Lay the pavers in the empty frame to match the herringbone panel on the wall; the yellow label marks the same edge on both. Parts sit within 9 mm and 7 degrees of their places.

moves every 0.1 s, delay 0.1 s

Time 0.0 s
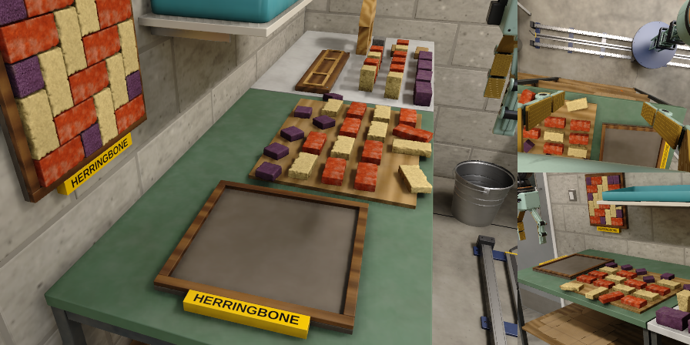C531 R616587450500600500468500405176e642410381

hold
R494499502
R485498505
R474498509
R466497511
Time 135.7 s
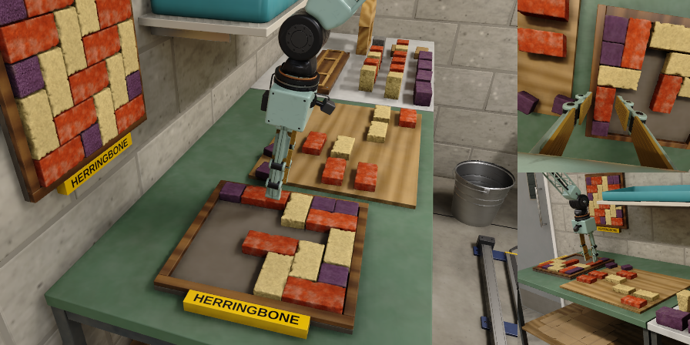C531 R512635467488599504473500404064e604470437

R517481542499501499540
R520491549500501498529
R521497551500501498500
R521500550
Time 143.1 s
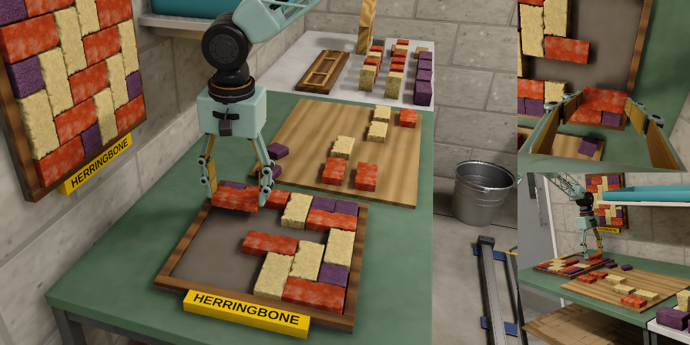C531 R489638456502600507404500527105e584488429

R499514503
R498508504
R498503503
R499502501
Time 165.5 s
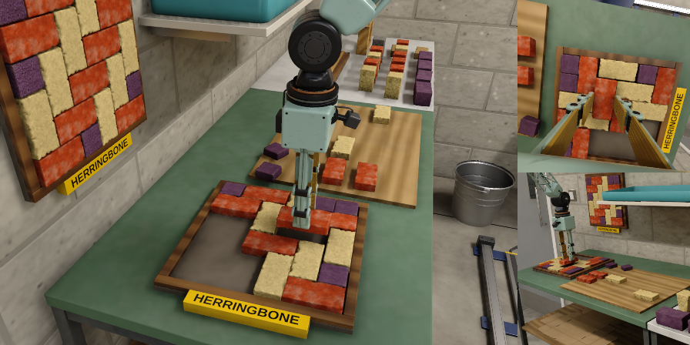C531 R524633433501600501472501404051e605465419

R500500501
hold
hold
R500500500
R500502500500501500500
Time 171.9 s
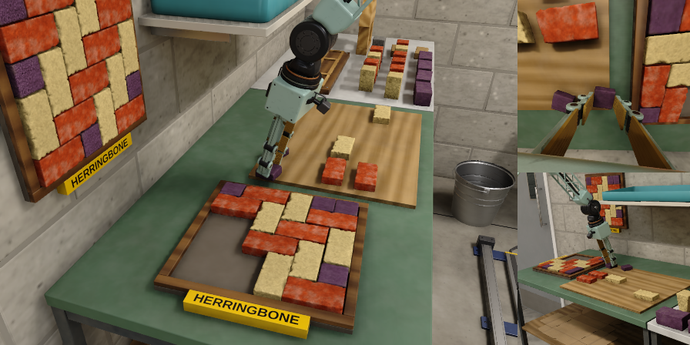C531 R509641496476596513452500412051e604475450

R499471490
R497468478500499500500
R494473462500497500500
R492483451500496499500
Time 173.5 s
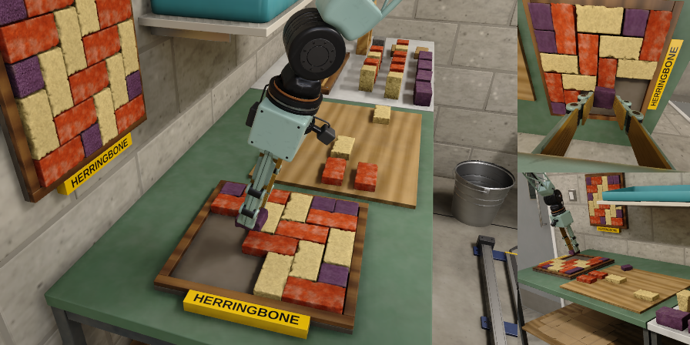C531 R498626424474596510467501406051e606464409

R493510451499496500500
R495514461499497500500
R497515475498498501500
R498514487
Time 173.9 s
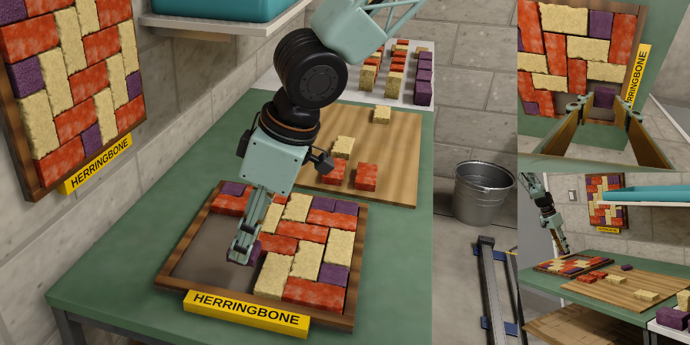C531 R495630403474596509471502404051e602466398

R499509495
R500505499499499500500
hold
hold
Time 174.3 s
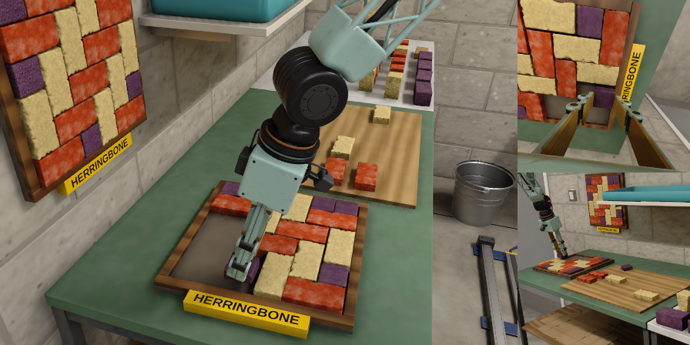C531 R495634400473596507472500404051e600468397

hold
R499502500
R499506500
R499512500
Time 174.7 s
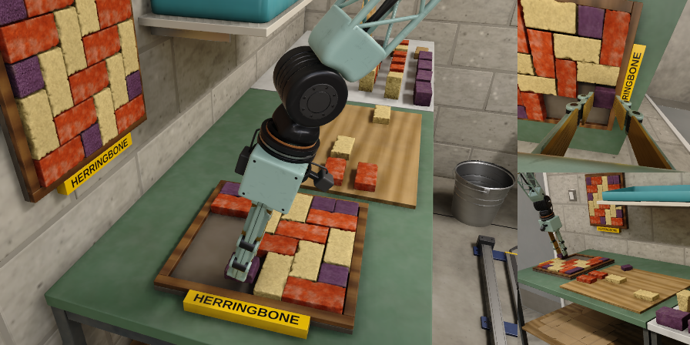C531 R495634400473596507473500404051e600469397

R500515500
R501514498
R502509496
R502504497
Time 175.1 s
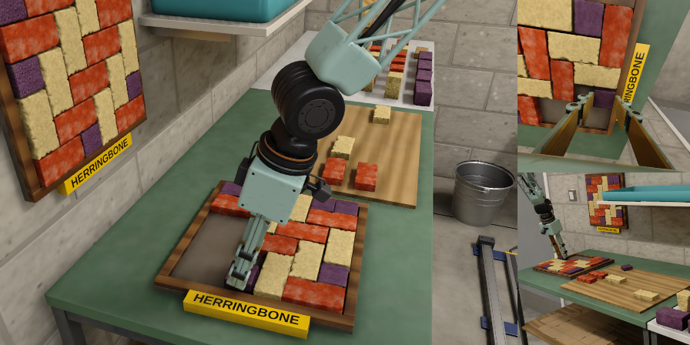C531 R494640400474596507473500404051e597471397

R501503499
hold
hold
hold
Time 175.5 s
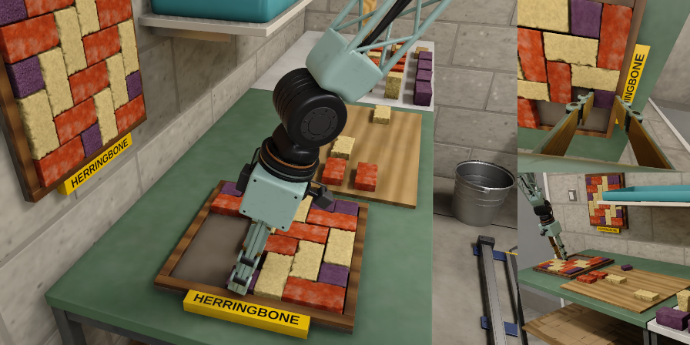C531 R495641399473596507473500404051e596472397

R500500500500500500510
R500500500501500500509
hold
hold
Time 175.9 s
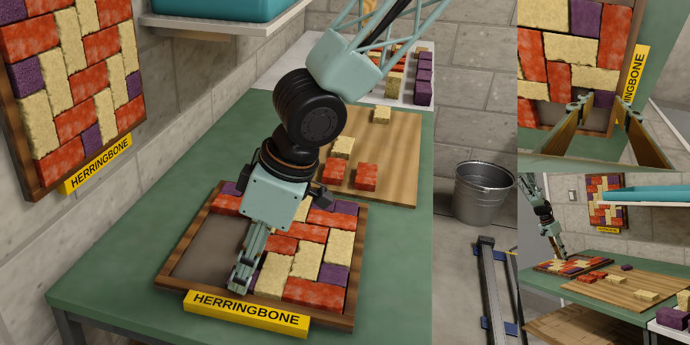C531 R495641399473596508473500404051e596472396

hold
hold
R501494500
R501484500
R505474505499498499506
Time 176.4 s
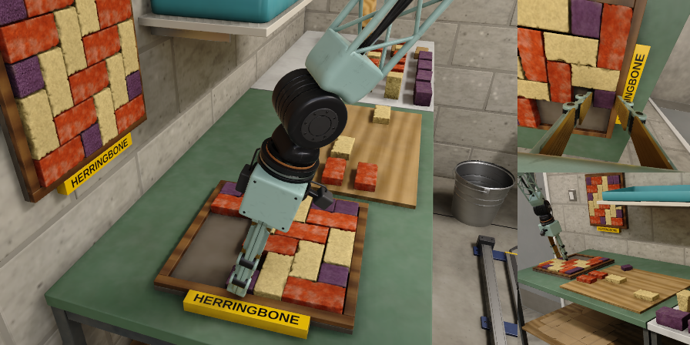C531 R495641399473596508473501404060e596472396

R511470513499493498500
R519472524499488498500
R525478530499484497500
R528488535500483496500
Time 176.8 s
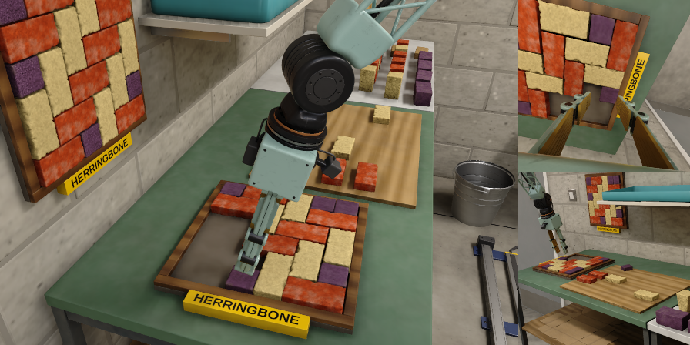C531 R499629404474596505482500402066e604464401

R530495536500482496500
R532499537500481496500
R532500538500480495500
R531500537501481495500
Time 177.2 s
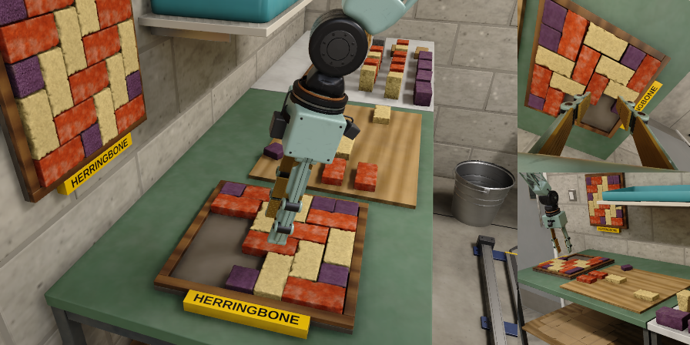C531 R511626418477597498507500400066e612459411

R532500537501481495500
R532501537502481495500
R531500538502481495500
R531501537503480496500
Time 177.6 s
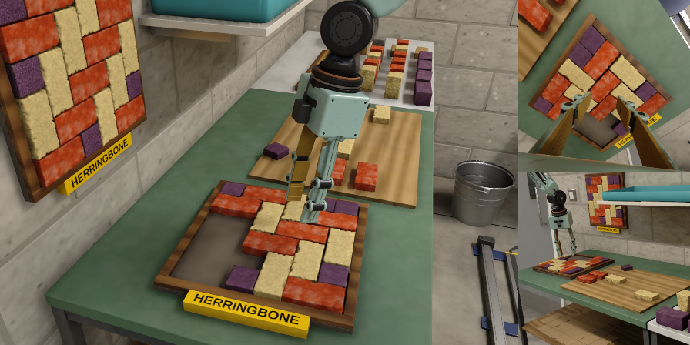C531 R524626433483598494534500406066e617456422

R532500538503480496500
R532500538503481496500
R531501538503481495500
R531501538504481495500
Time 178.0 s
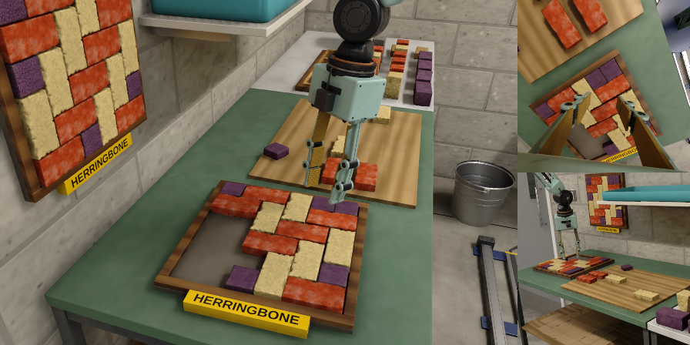C531 R537626449489599492559500419066e622455430

R531501538504481496500
R532500538504481496500
R532500538504481497500
R531502538505480497500
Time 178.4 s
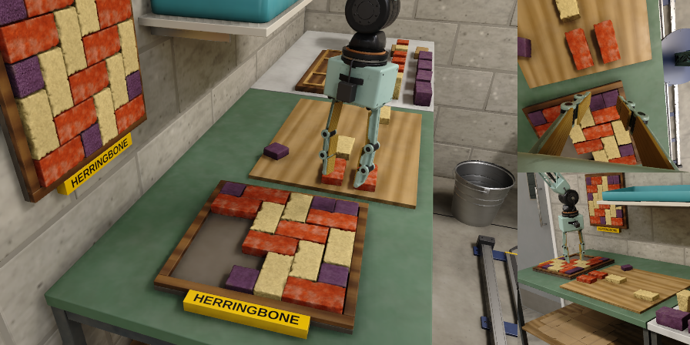C531 R550626464494600493579500438066e627454438

R532505538505480497500
R529512535505482497500
R525518530504485497500
R517520522504489498500
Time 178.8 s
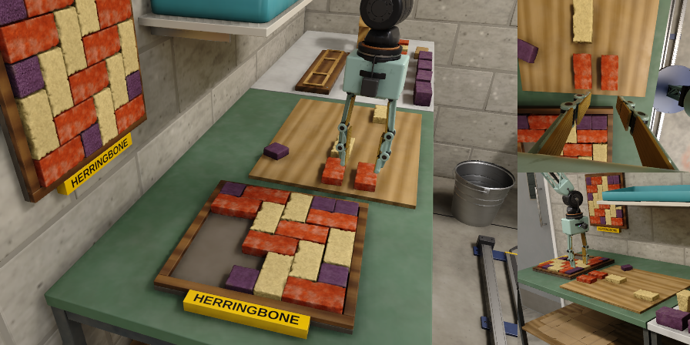C531 R563628479498600497593501462066e631453445

R510519513503494498500
R504513506
R500509502
hold
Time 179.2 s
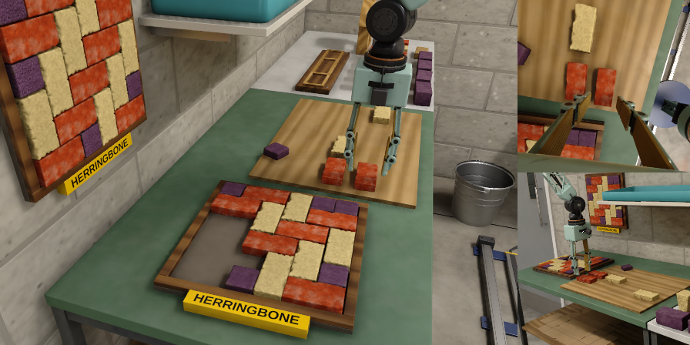C531 R568635485500600499596500472066e629456450

hold
hold
R500500500
hold
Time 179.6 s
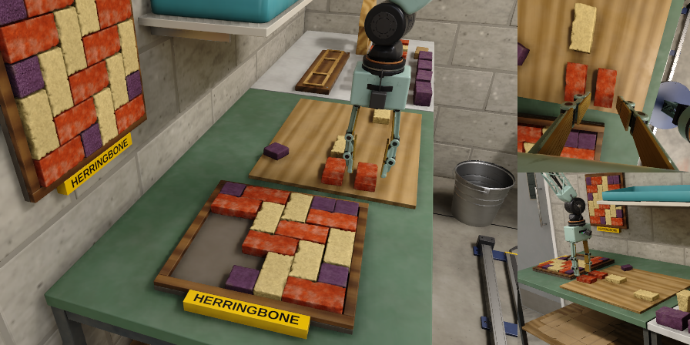C531 R568636485500600500596500472066e628457449

R500504501
R501510502
R501514502500499500500
R501514501
R500510500
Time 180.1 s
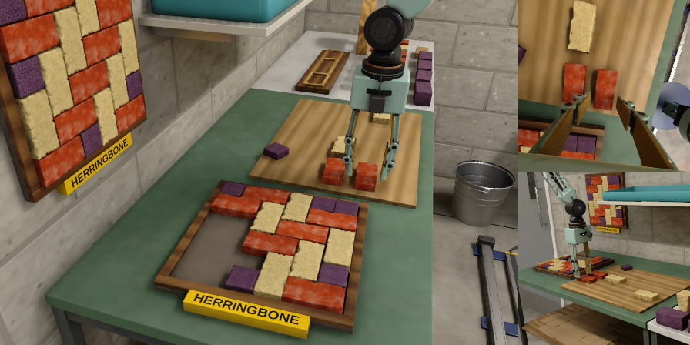C531 R568639486500600500596500473066e626458451

hold
hold
R500499500500500500474
R500500500
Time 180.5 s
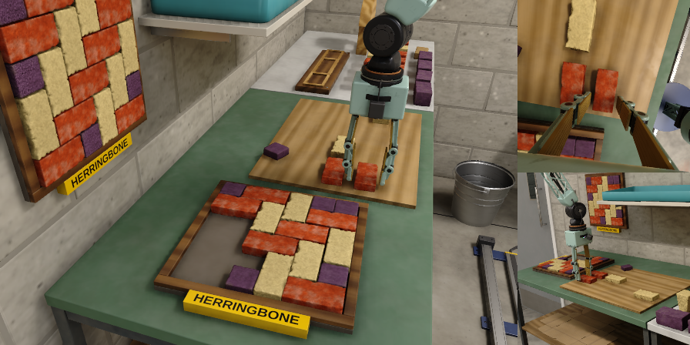C531 R568642486500600500596500473066e624460452

hold
hold
hold
hold
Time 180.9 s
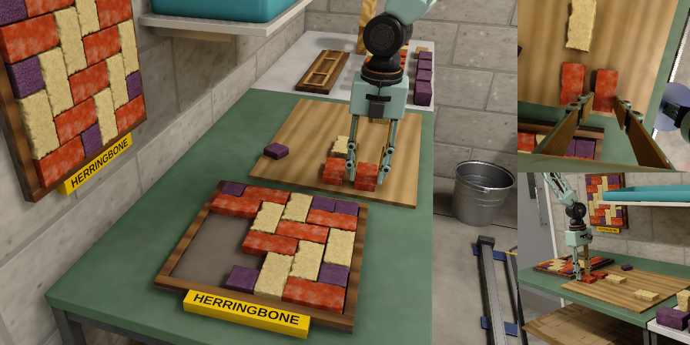C531 R568642486500600500596500473051e624460452

hold
R500499500
R500497500
R500489500
R499480499501501500500
R493471494501504500500
R485467487500508500500
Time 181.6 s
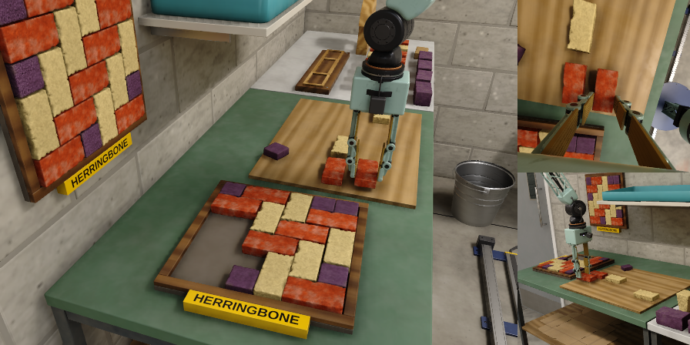C531 R568638486500600500596500472051e627457450

R475471479500513500500
R468481473500517500500
R463492470500519500500
R464497470499519501500
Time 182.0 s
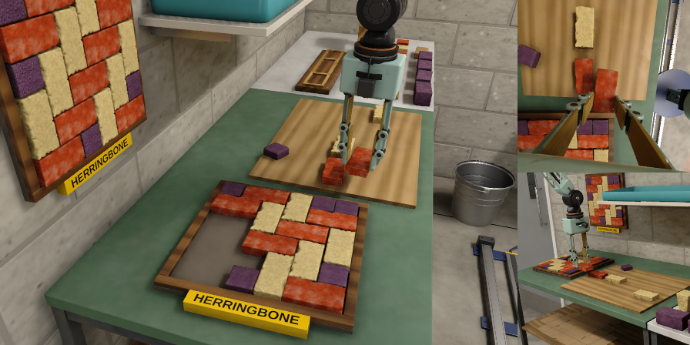C531 R559627478500600501590500456051e628454442

R464500470499519502500
R464500470499519502500
R464500470499519501500
R464500470499519501500
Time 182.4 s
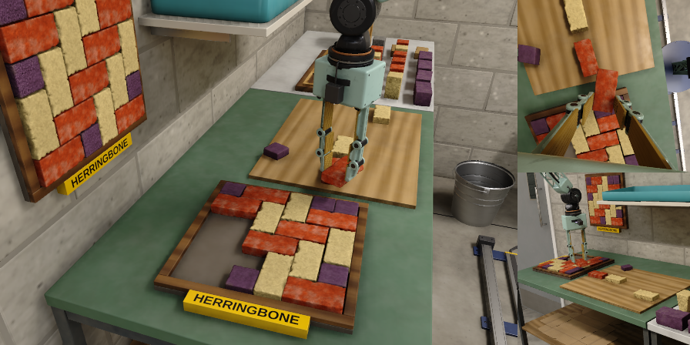C531 R544626466501600501574500433051e620457435

R464501470499519502500
R464500470500519502500
R465499470500519501500
R464500470499519501500
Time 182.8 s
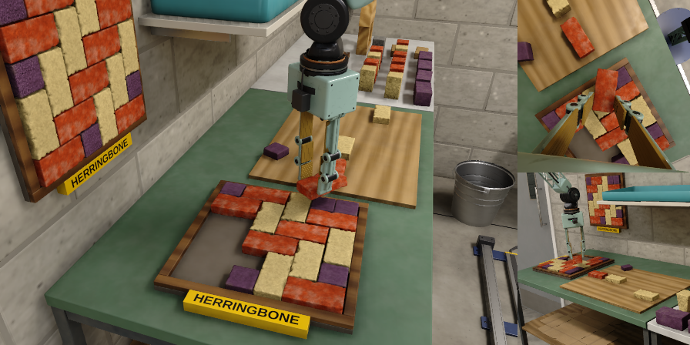C531 R529626453501600501553500415051e612461429

R464500470499518501500
R464500470499518502500
R464500470500519502500
R464500470500519502500
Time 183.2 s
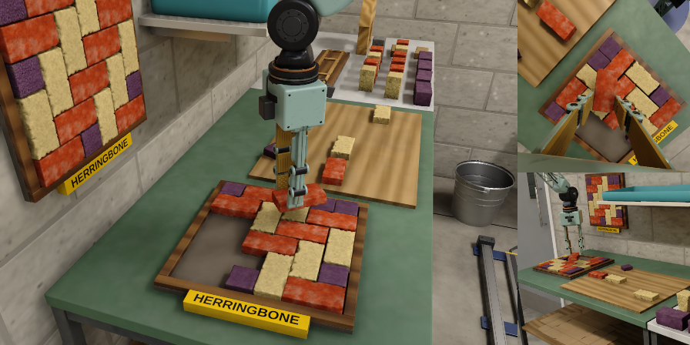C531 R515626441501600501529500404051e603467423

R464500470499519501500
R464500470499519501500
R464503470499519501500
R465506471500518502500
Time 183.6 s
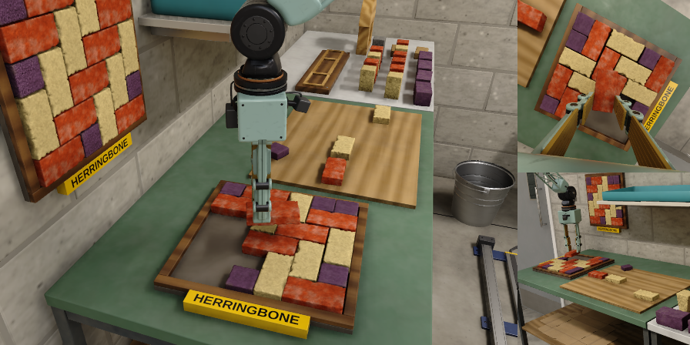C531 R500626429501600500501500400051e595474416

R469511474500516502500
R475515479500514502500
R483516486499509502500
R491514493499505501500
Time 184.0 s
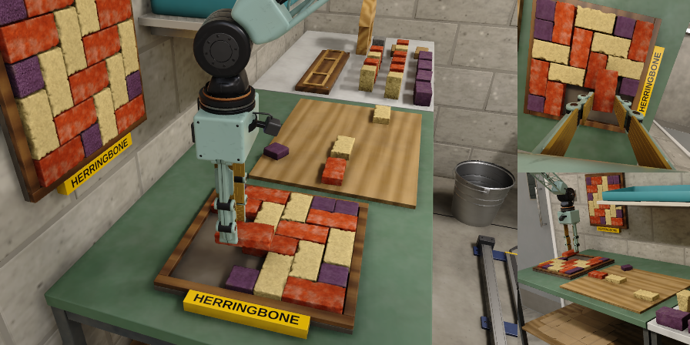C531 R487630418501600501477501403051e586482410

R497508498
R499504500
hold
hold
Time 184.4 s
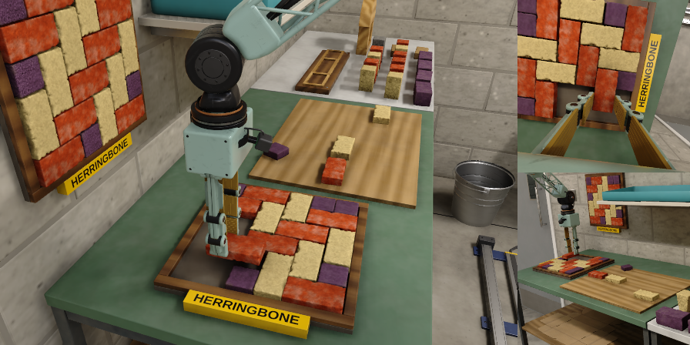C531 R485635416500600500473500404051e583485410

R500500500
hold
hold
R500501500
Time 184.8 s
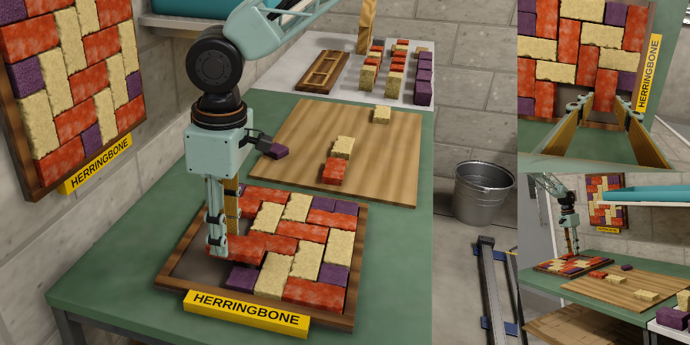C531 R485635416500600500473500404051e583485410

R500503501
R500505501
R500505500
R500505500
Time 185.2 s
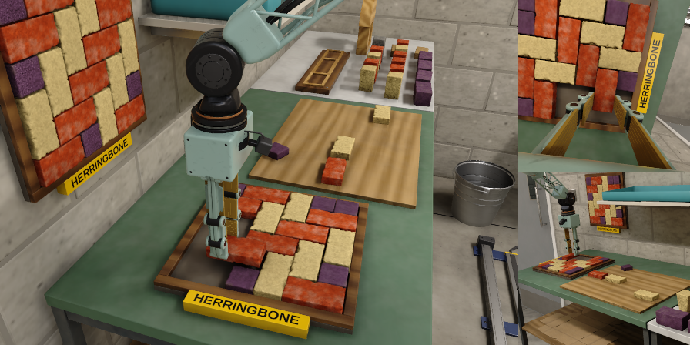C531 R485636416500600500473500404051e583486410

R500505500
R500505500
R500505500
R501505500
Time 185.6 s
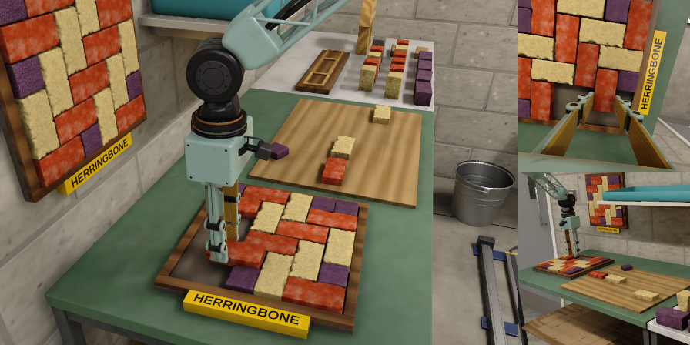C531 R484639416500600500473500404051e582487410

R503505500
R503504501
R502504501
R501504501
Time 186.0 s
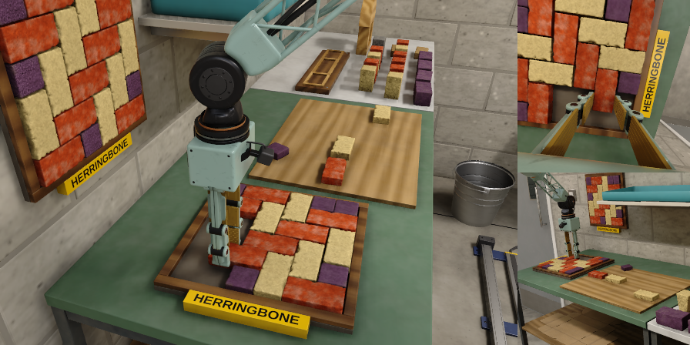C531 R485641416500600500473500404051e581488410

R500504500
hold
R500499500
hold
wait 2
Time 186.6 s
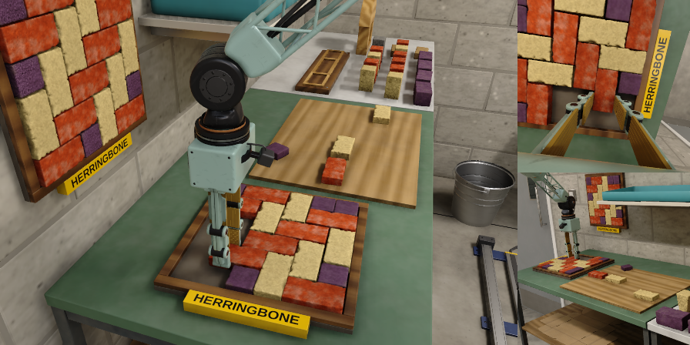C531 R486642416500600500473500404051e581488410

hold
hold
R500500500500500500510
R500500500500500500509
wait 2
R500495500
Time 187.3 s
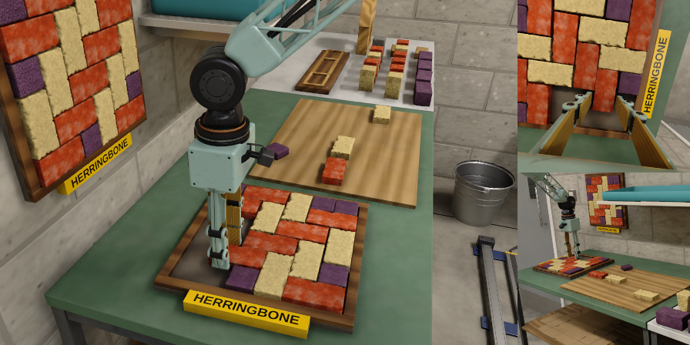C531 R485642416500600500473500404061e581488410

R501485500
R505475505500497500506
R510468513500492500500
R517470522500487500500
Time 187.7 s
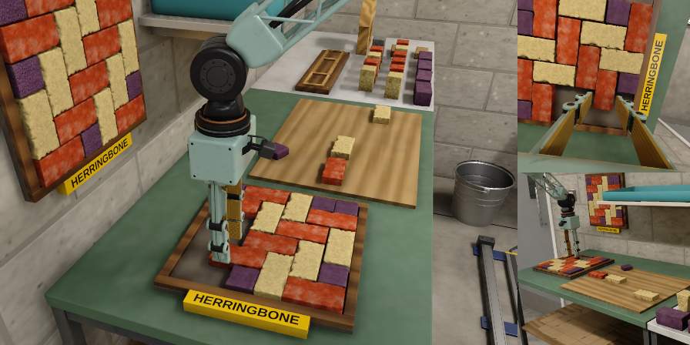C531 R486636417500600500474500403061e584485410

R523477528500484500500
R527487531500482499500
R527494532500481499500
R527498532500481499500
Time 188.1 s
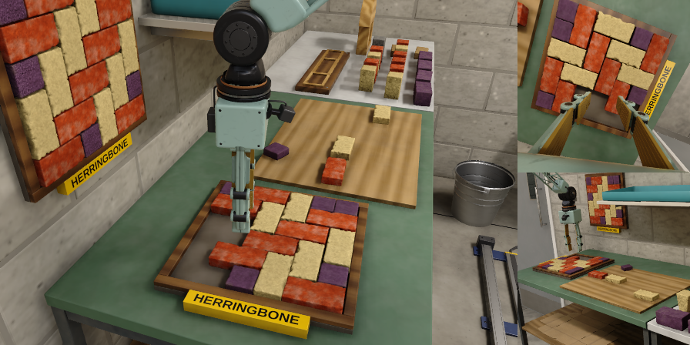C531 R495627427499600500495500400067e593476416

R527499532500481499500
R527500533501481499500
R526499533501481499500
R527501532501482498500
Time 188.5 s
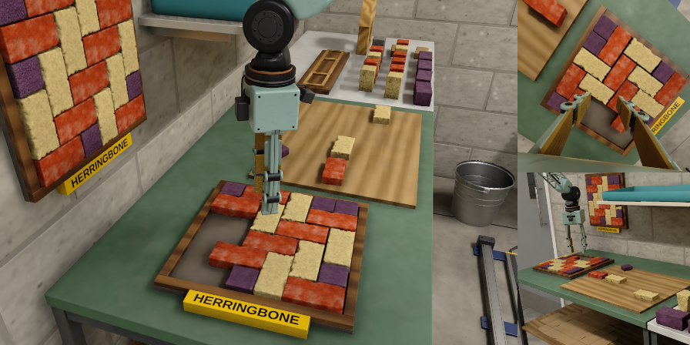C531 R506626441498600499523500403067e600470423

R526501532501482499500
R527500532501481499500
R527499532501481499500
R526500532501481499500
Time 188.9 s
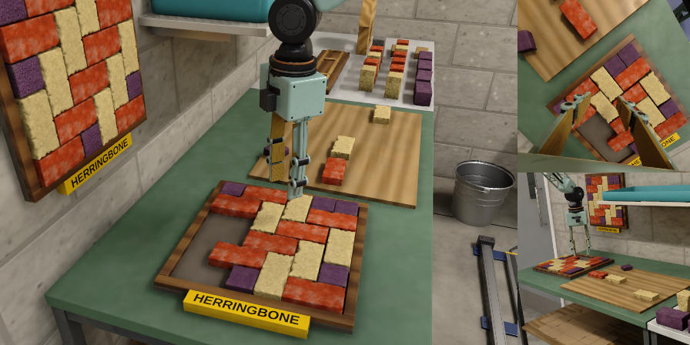C531 R517626454499600499548500412067e606467430

R527500533501481499500
R527500533501481499500
R527501532501482499500
R527500532501482499500
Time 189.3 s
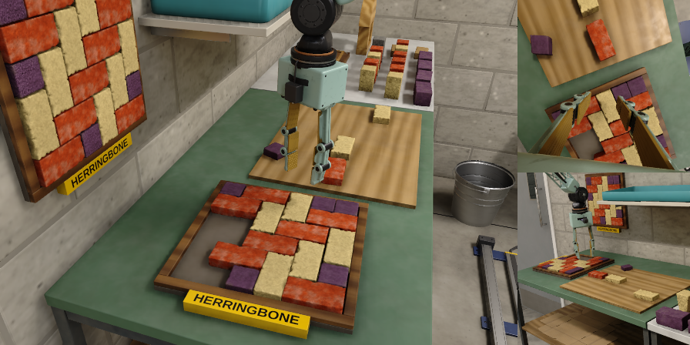C531 R528626467499600499570500429067e612464437

R527500532501481499500
R527502533501481499500
R527505532501481499500
R525512530501483499500
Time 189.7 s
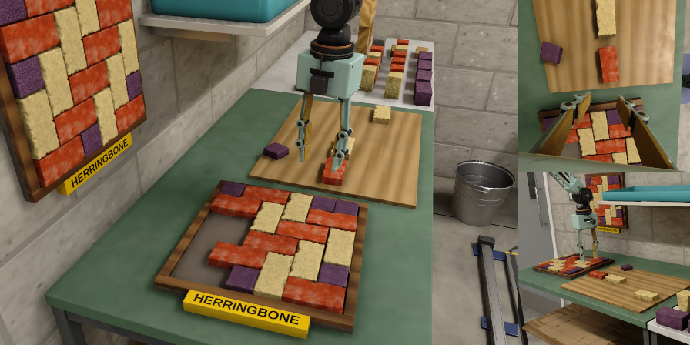C531 R539627481499600499587501450066e618461444

R521518526501485499500
R515520519501489499500
R509518511501494499500
R503512504
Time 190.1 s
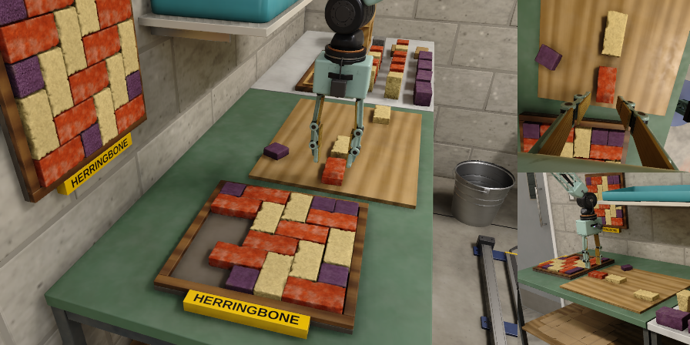C531 R548633491499600499596500471067e619463452

R501507501
R500503500501500500500
hold
hold
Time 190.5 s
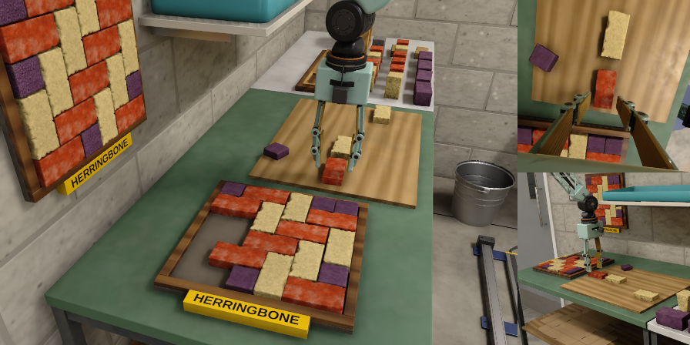C531 R549637493500600499596500472067e618465453

hold
R500505499
R500510499500499499500
R500513499
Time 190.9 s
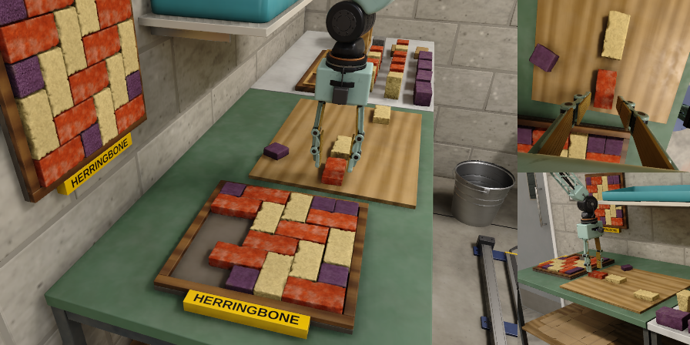C531 R549637492499600500596500472067e617465453

R500512500
R500507500
hold
hold
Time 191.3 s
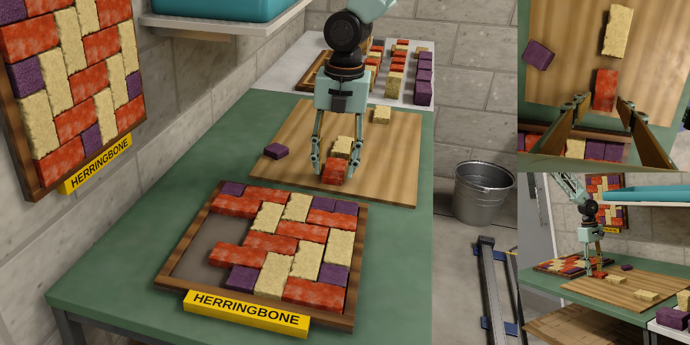C531 R549642492501600500596499473067e615467455

R500500500500500500474
hold
hold
hold
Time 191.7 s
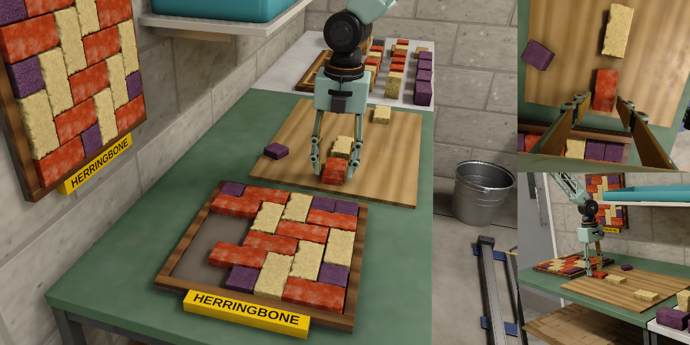C531 R549642492501600500596499473066e615467455

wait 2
R500499500
hold
R500493500
R500484500
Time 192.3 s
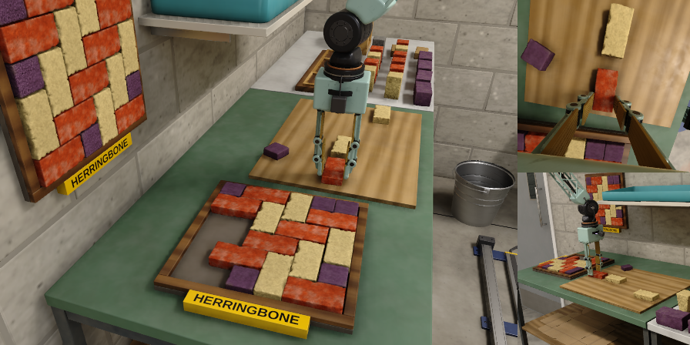C531 R549642492501600500596499473051e615467455

R497474496501502500500
R490467490501505500500
R481468480500510500500
R472476471500515500500
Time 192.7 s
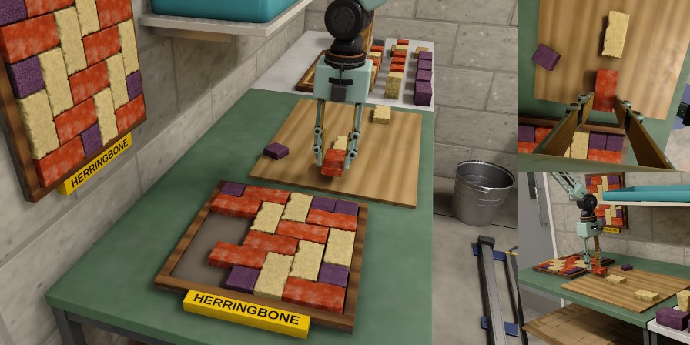C531 R547633490500600500595500470051e619463451

R467488465500518500500
R465495463500519500500
R465499463500520501500
R466500463499520501500
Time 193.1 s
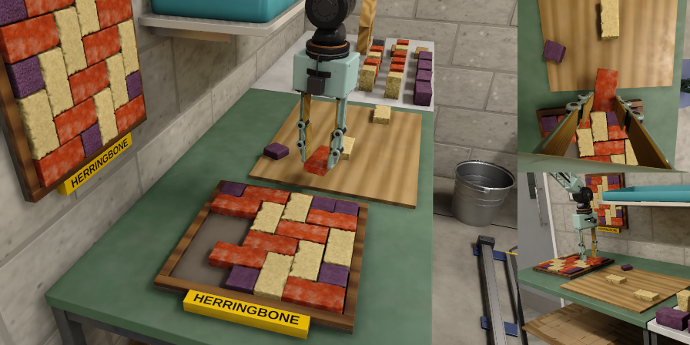C531 R535626477501600501586500448051e614463442

R465500463499519501500
R465500463499519501500
R465499463499519502500
R466500463500519502500
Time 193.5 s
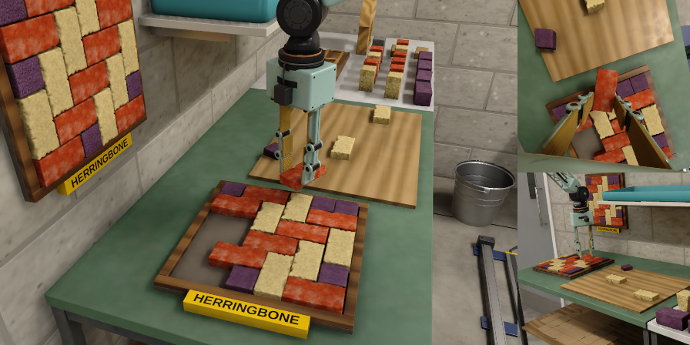C531 R520626462502600501568499426051e606467434

R466501463500519501500
R466500463499519501500
R465500464499519501500
R465500464499519502500
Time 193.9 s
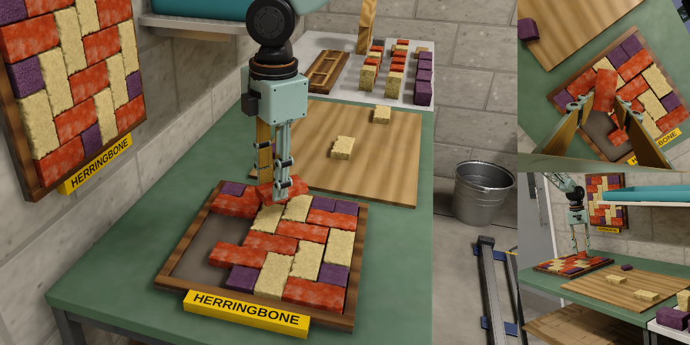C531 R506626447502600501545500411051e598472426

R466500463500519502500
R466500463500519502500
R466500463500519501500
R465500463499519501500
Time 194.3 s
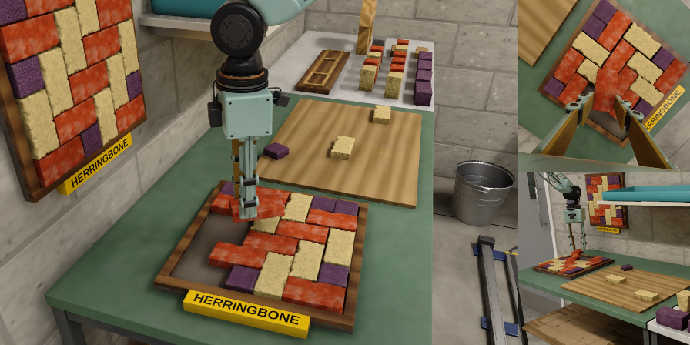C531 R492626432501600501518501402051e590479418

R465501463499519501500
R466503464500519502500
R468509466500517502500
R473514471500515502500
